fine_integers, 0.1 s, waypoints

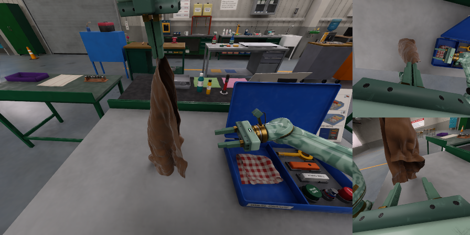R 492 -137 215, -1 97 -26, 100 1 0, 56. L 476 74 518, 14 -6 -99, -7 -100 5, 2. Base. Head 4 38. Camera 146 6 582, 78 6 -62, 7 -100 0
49196,-13672,21543,-13924,-14076,-10694,5553,47615,7391,51779,30742,-1067,2275,192,0,0,0,734,6674

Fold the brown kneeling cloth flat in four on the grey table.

49202,-13684,21541,-14010,-14104,-10684,5571,47416,7376,51779,30583,1514,2099,0,-9,-3,-2,729,6692
